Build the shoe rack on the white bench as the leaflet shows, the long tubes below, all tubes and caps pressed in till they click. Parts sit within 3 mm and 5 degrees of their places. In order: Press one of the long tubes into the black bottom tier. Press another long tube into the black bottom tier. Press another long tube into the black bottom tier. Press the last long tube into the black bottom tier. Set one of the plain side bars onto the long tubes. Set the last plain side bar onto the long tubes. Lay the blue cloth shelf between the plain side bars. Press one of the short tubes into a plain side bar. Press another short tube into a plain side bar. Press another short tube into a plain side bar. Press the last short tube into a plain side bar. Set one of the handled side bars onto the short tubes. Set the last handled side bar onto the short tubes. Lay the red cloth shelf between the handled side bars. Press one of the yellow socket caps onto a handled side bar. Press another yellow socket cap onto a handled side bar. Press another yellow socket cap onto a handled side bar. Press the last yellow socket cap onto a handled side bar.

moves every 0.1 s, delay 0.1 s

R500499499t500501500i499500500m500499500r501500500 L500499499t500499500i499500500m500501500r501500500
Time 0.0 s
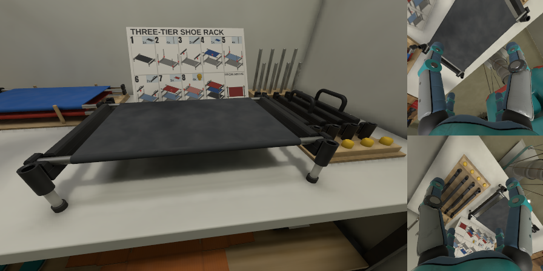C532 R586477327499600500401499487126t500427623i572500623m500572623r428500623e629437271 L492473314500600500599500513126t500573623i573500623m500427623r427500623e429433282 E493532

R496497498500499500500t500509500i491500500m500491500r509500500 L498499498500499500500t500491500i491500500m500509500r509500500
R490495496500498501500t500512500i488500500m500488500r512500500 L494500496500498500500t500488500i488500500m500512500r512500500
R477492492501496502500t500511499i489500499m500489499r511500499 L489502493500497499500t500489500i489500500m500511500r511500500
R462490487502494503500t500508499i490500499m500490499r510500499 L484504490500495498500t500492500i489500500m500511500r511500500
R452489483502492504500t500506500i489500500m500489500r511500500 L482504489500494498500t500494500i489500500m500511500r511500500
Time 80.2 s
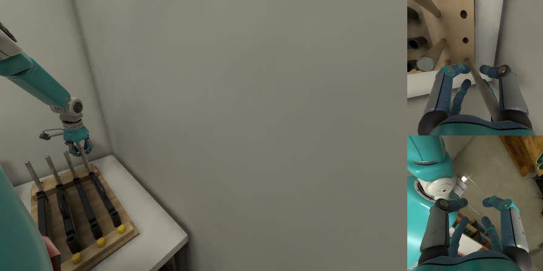C523 R532435148514598487432500427040t500473623i527500623m500527623r473500623e590409167 L370582399481596519402481496027t500520623i520500623m500480623r479500623e398487333 E543523

Lt500495500i495500500m500505500r505500500
Lt500495500i495500500m500505500r506500500
Lt500495500i495500500m500505500r506500500
Lt500497500i495500500m500505500r506500500
Lt500501500i499500500m500505500r505500500
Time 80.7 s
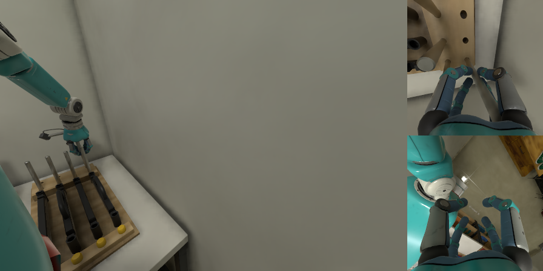C523 R532435148514598487432500427040t500473623i527500623m500527623r473500623e590409167 L370582399481596519402481496014t500514623i514500624m500486623r486500624e398487333 E543523

Lt500491495i487500493m500511494r512500493
Lt500476484i468500475m500529476r530500475
Lt500469476i461500462m500535464r536500463
Lt500475482i467500472m500528476r530500474
Li467500473m500527477r529500475
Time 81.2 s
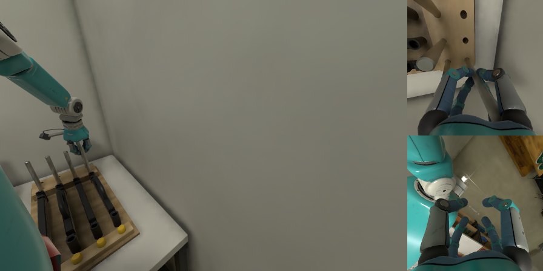C523 R532435148514598487432500427040t500473623i527500623m500527623r473500623e590409167 L370582399480596519402481496006t500512623i511500622m500492621r492500621e398487333 E543523

hold
Lt500475481i467500472m500528476r529500474
hold
L500498500
L500492500
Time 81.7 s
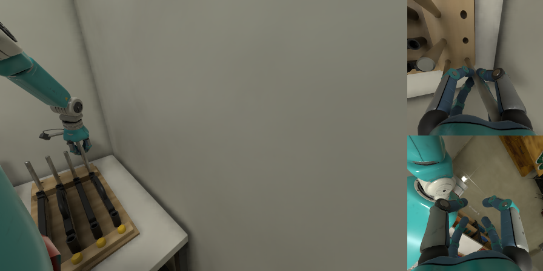C523 R532435148514598487432500427040t500473623i527500623m500527623r473500623e590409167 L370582399480596519402481496006t500512622i511500622m500492621r492500621e398487333 E543523

L500484500t500474481i466500471r530500474
L500474500500502500500
L501467499500505500500
L501459499500510500500
L502455499500515500500t500471477i463500466m500531471r533500469
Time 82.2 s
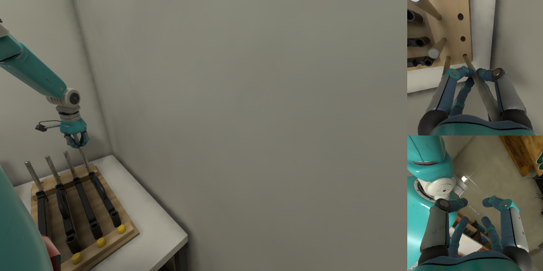C523 R532435148514598487432500427040t500473623i527500623m500527623r473500623e590409167 L371570399481596520402481502006t500512622i511500622m500492621r492500621e394474330 E543523

L504454498500518500500t500474480i466501471m500528476r530501474
L506454496500518500500i466501471r529501474
L508454494500518500500i466501471
L512455493500518500500
L518459490499518500500
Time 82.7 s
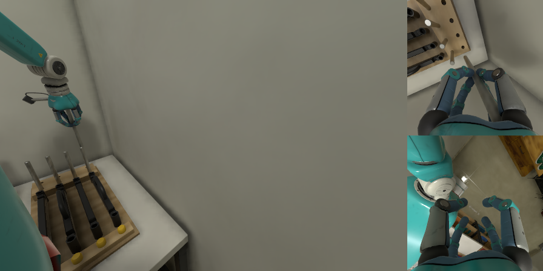C523 R532435148514598487432500427040t500473623i527500623m500527623r473500623e590409167 L374545397489596526408480534006t500512622i511500622m500492621r492500621e388455320 E543523

L523464487499518501500
L528471484499518501500e493480478
L533479481499518501500
L537491479499518501500
L537501479499517502500
